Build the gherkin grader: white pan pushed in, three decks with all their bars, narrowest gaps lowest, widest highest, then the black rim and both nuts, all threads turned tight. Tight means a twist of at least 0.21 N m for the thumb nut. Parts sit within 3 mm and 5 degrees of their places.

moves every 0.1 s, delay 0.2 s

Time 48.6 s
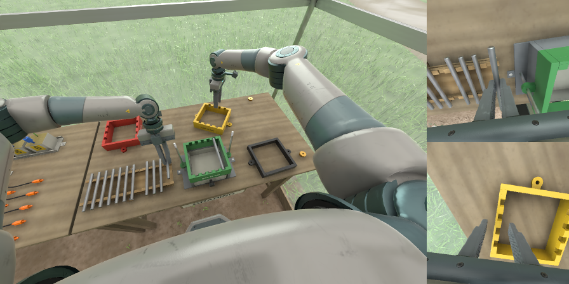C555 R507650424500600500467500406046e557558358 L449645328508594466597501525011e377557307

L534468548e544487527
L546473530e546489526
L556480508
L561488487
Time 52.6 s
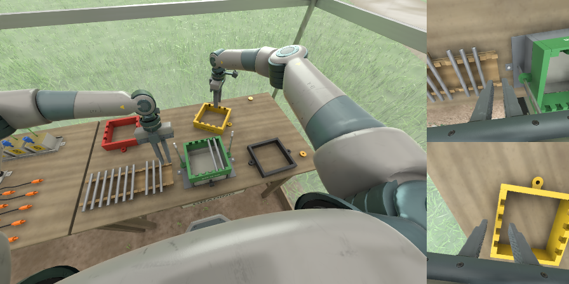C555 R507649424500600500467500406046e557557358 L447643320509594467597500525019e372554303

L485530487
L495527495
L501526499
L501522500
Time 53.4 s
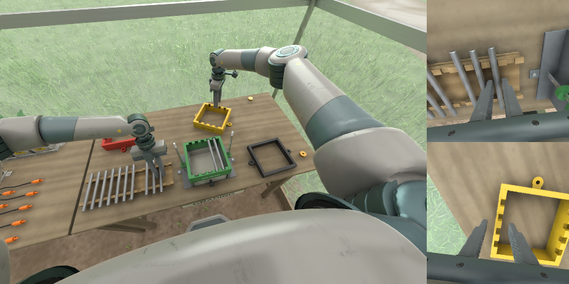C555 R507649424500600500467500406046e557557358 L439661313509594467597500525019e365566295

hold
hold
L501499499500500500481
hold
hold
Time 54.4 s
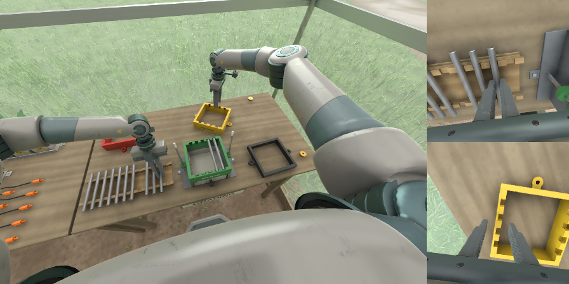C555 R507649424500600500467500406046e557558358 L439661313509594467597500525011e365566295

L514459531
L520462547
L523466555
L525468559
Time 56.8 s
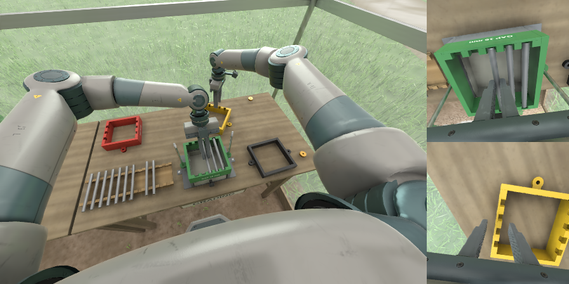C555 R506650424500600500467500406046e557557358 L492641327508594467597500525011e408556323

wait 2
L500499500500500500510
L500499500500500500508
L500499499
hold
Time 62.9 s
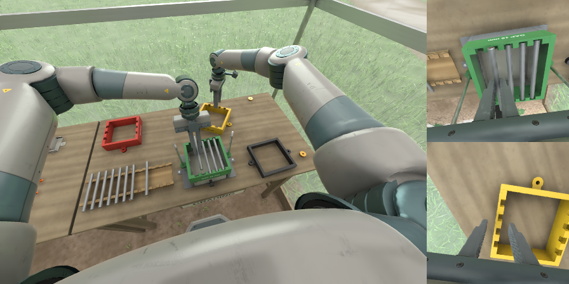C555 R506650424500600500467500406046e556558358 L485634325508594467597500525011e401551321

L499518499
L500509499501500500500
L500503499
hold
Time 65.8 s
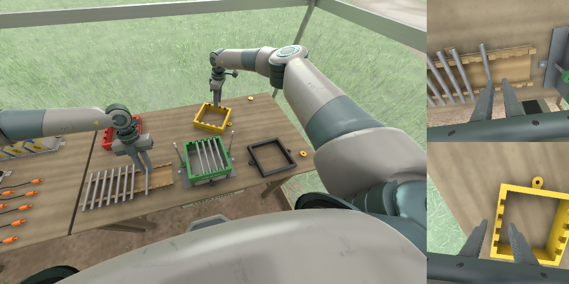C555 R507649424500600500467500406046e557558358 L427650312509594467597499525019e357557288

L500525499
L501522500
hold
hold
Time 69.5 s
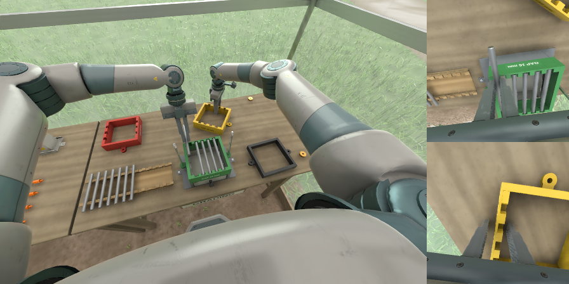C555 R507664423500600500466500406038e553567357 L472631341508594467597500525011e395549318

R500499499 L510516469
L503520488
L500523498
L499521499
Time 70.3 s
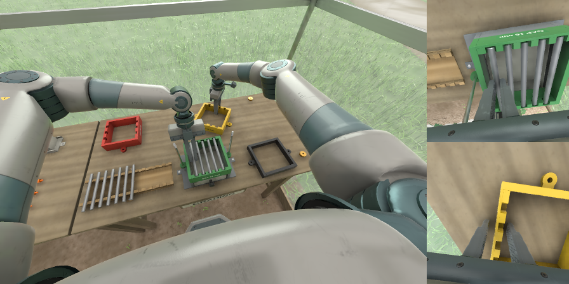C555 R507664424500600500466500406038e553567357 L479640323509594467597500525011e396555318

hold
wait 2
R499498497
L499500498
hold
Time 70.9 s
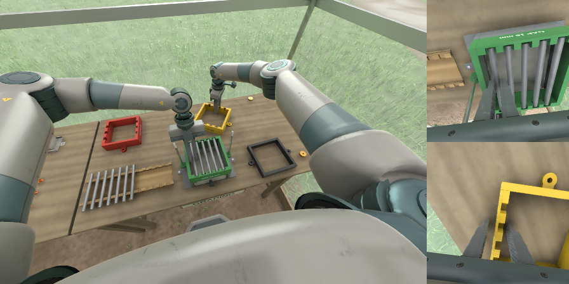C555 R507664424500600500466500406038e553567357 L479641323509594467597500525011e396555319

hold
hold
R500499498500500500462 L499500499500500500510
L499500499500500500508
hold
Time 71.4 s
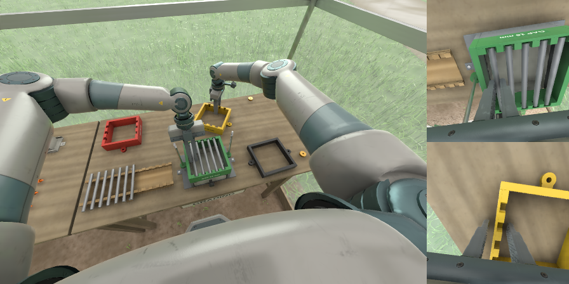C555 R506663423500600500466500406038e553567357 L479641323509594467597500525011e395555318

hold
R500497498 L500496499
R500491498 L500483499
R499483497 L498467501
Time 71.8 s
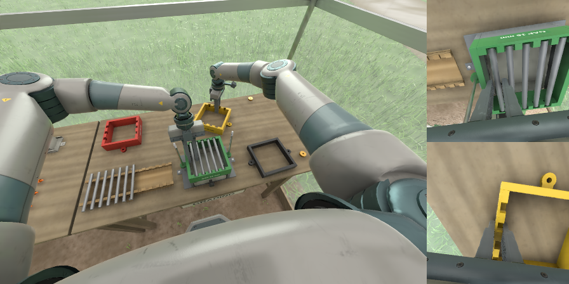C555 R506663423500600500466500406014e553567357 L478641323509594467597500525019e395555318

R496466489500497500500 L488460511
R492452479499494500500 L475461522
R488442470499491500500 L458472524e475482486
R485440463499490500500e520458502 L446485519
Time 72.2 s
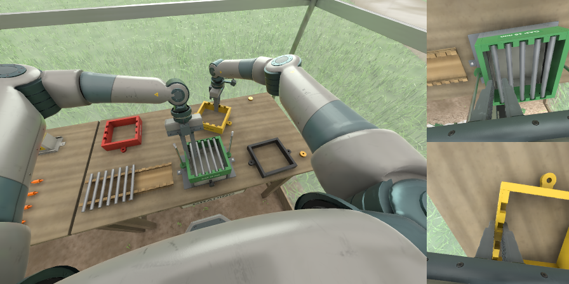C555 R505656421500600501468501405014e558560358 L475631326509594467597500525019e392549317

R483441459499489500500e516457500 L438500505
R482440458498488500500 L436510492
R482441457498488500500 L437520479
R483441457498488500500 L440524472
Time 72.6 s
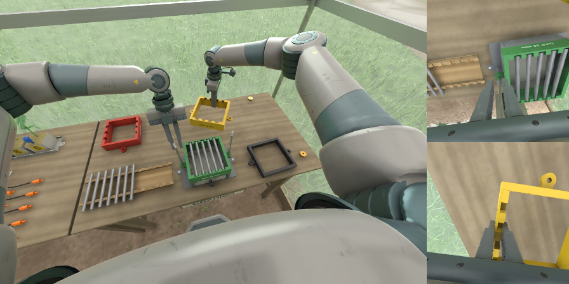C555 R501640411500600502478502402014e564549358 L460628331509594467597499525019e384545312

R483441458498488500500 L442526469
R483441458499488500500 L443527468
R483442457499488500500 L444527468
R483443456499488500500 L444527468e463511457
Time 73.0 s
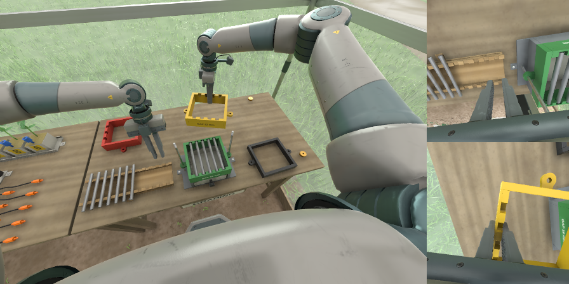C555 R496621399500600501492501400014e568537357 L441635323509594467597499525019e368549300

R484447452498488500500 L443527467
R486453447498488500500 L444527468
R489463440498488500500e500475494 L447527470
R492473434499489500500e502478494 L454528473
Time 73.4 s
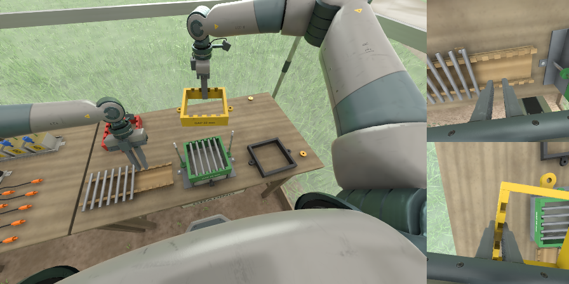C555 R490604385500600501505501400014e570526355 L423644313509594467597499525019e356553286

R495483430499490500500e502482495 L470527482
R497492430498490500500e500487496 L487525491
R499501435498491500500 L498525498
R500508445498493500500 L502524500
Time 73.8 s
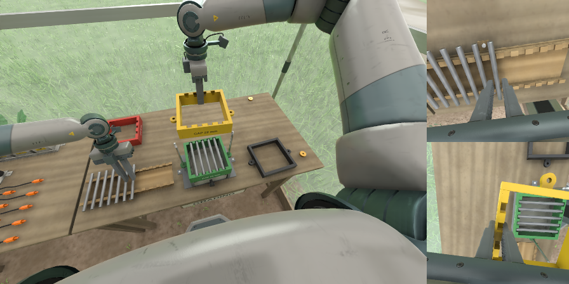C555 R487596362500600502518502402014e572517353 L409655306509594467597499525019e347558273

R500512462498495500500 L502518500
R500513478
hold
hold
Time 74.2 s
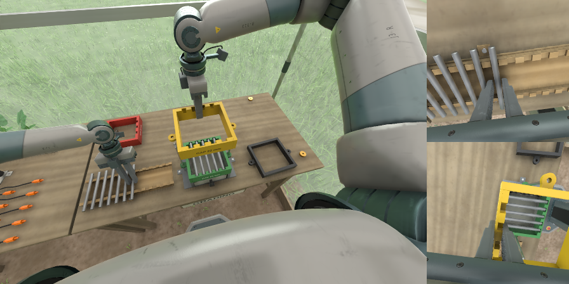C555 R487600348500600501525501403014e570516353 L409661306509594467597500525019e348562274

R501501498
hold
hold
hold
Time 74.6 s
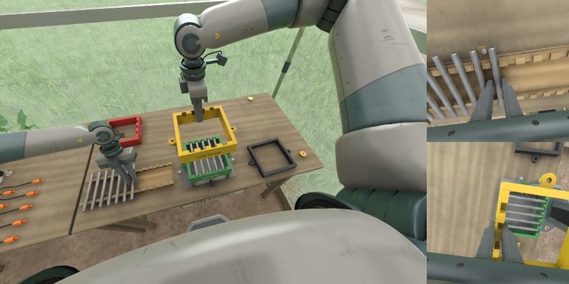C555 R487601347500600501525501403014e570517353 L409661306509594467597500525019e348562274

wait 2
R503498499
R503499500 L502498500
hold
R502499499
hold
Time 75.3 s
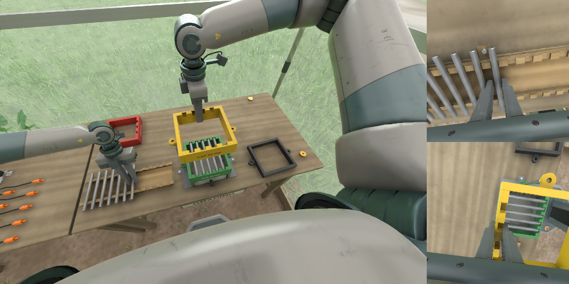C555 R487601348500600501525501403014e571518353 L409661306509594467597500525019e348562274

hold
R502501499498500500500
R503504499
R504509499
R503515498
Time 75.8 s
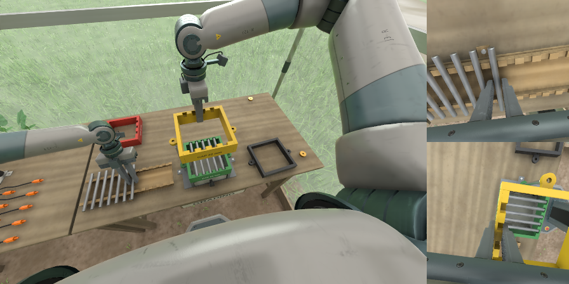C555 R487602348500600500525500403014e571518353 L409661306509594467597500525019e348562274

R502527498
R501539498e493523507
R501549499e492529508
R501554499e492532508
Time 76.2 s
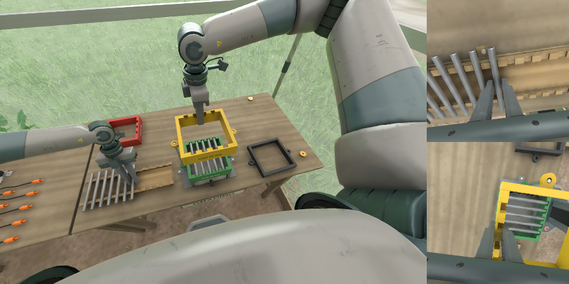C555 R488608348500600499525500403014e570523355 L409661306509594467597500525019e348562274

R502555498
R502552498
R502542498
R502530498
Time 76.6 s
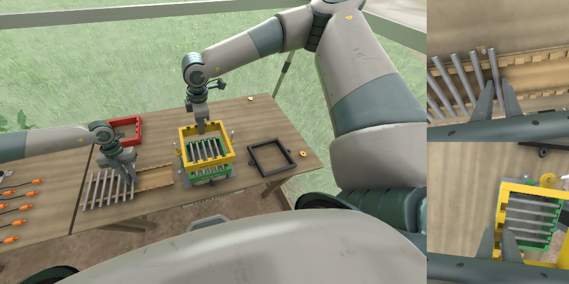C555 R488623348500600499525499403014e569530356 L409661306509594467597500525019e348562274

R501517499
hold
R501502499
hold
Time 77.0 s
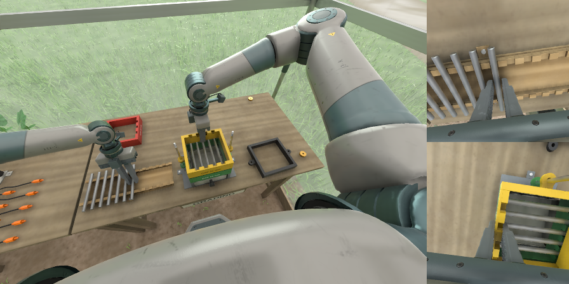C555 R488635347500600499525499403014e567538358 L409661306509594467597500525019e348562274

hold
R501500499500501500514 L501499499500500500481
hold
hold
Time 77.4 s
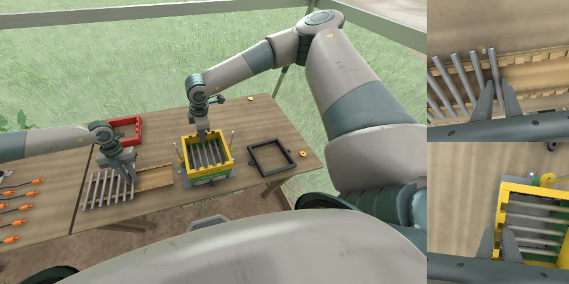C555 R488636348500600500525500403014e567539358 L409661306509594467597500525019e348562274

hold
R501491499 L501491499
R501477499 L501476499
R501464499 L508459501
R502456498e505473495 L520448504e506474511
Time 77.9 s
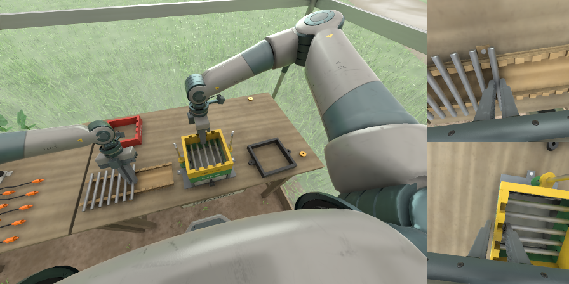C555 R488635348500600499524499403028e567537358 L409660306509594467597500525011e348561273

R513459500500499500500e516474494 L533443507
R534468504e535479491 L542441510
R554480507 L547441511
R567491509500499500500 L550442511
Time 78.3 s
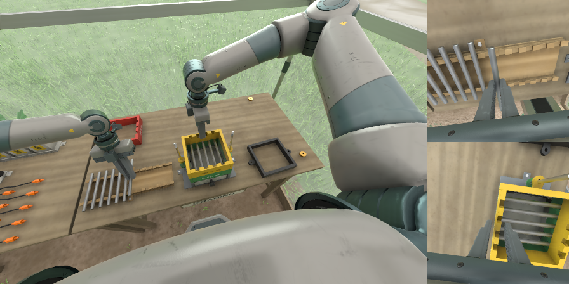C555 R489624348500600500525500403028e570531357 L414647307509594467597499525011e349554276

R573501509 L550442511
R573510509500498500500e569512479 L550442511
R571520508e565517477 L549442511
R568528508e559521476 L549443511
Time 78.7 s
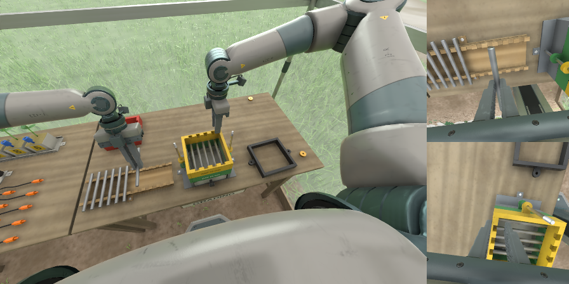C555 R509620351500600500526500403028e594530350 L430626311509594467597500525011e357543288

R567535508500499499500e554524475 L550444511
R565538508e552525473 L552446511
R564540507500498499500e548525472 L556454513e546470534
R563541507e545525471 L562466514500500500500e552477537
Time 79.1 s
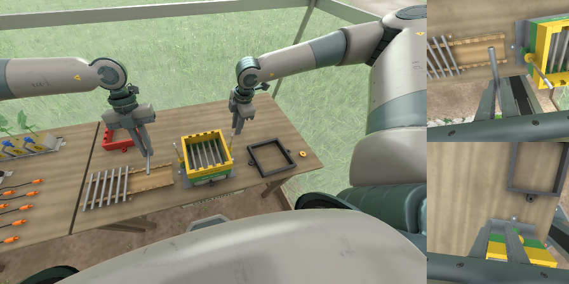C555 R531629354500600499527500404028e614537342 L446608316509594467597500525011e368532298

R563541507e542524470 L566483515e557487539
R562541508501499500500e539522469 L568502516e561500540
R558538507 L568518516e560510538
R549532506501499499500 L565529515e560518535
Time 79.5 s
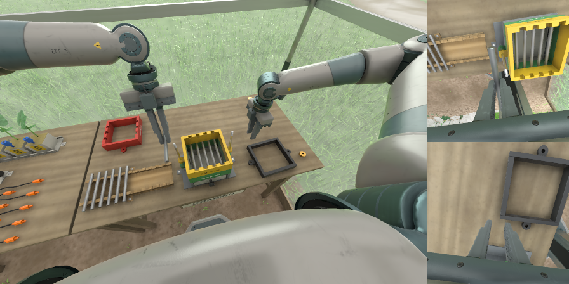C555 R549641356500600499529499404028e625543334 L463598320508594467597501525011e380527307

R535523504 L563535515e560524532
R520513501 L562538515e559526528
L559539514
L555539513
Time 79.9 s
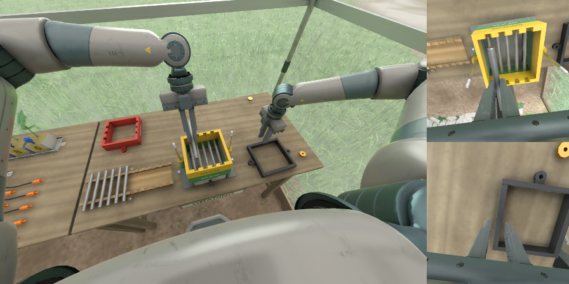C555 R565652359500600500530500404028e634548326 L484606325508594466597501525011e399530319

R500499499 L542536510
L523531505
L507528501
L499527499
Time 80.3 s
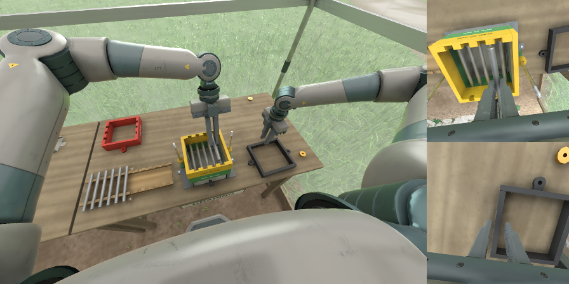C555 R567654359500600500530500405028e635548325 L503619330508594466597501525011e419541326

L498522498
L499514499
hold
hold
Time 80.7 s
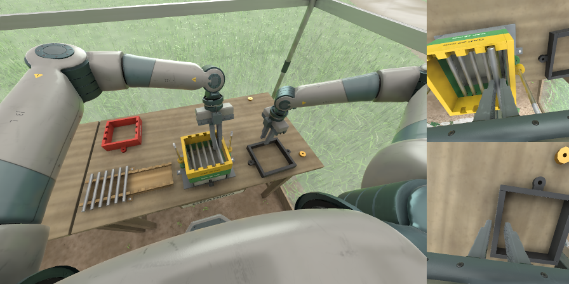C555 R567654359501600500530500405028e635548325 L504628330509594467597500525011e420546327

hold
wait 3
R498499499
hold
hold
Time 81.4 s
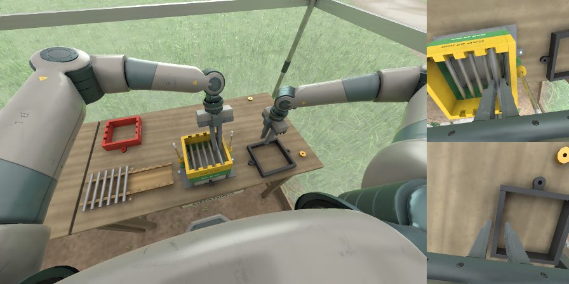C555 R567654359501600500530500405028e635548325 L504629330508594467597500525011e420546327

hold
hold
L500499499501500500510
L500499499501500500508
hold
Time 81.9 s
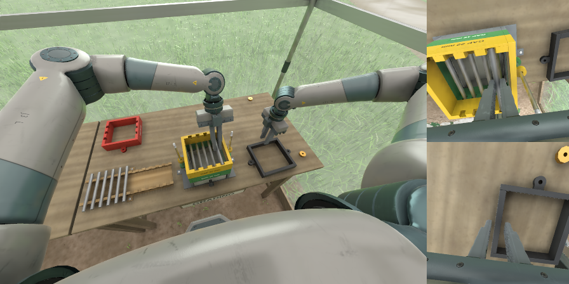C555 R567654359501600500530500405028e635548325 L504629330508594467597500525016e420546327

R499498499
L498490498
L498474498e500483499
L487466499
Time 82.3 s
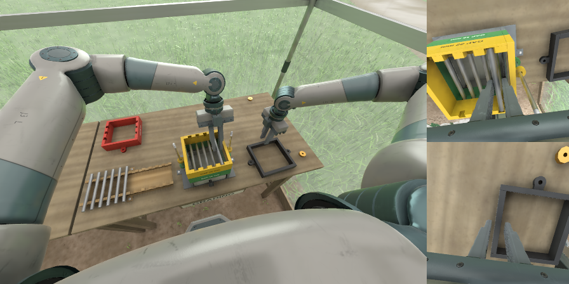C555 R567654359501600500530500405028e635548325 L504628330508594468597500525019e419545327

L467469499
L447480499
L433489499
L426496499499500500500e440498478
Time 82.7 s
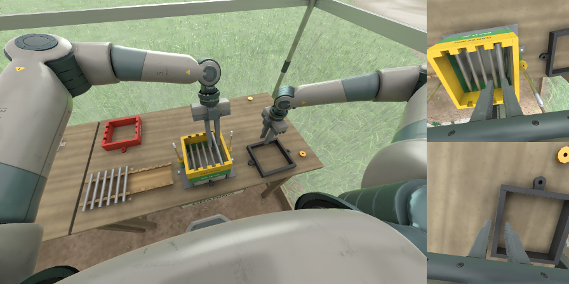C555 R567654359500600500530500405028e634548325 L496619331508594468597500525019e411539325

L424499498e439499474
L425503496e442501472
L426507493e443504469
L427512488e445508467
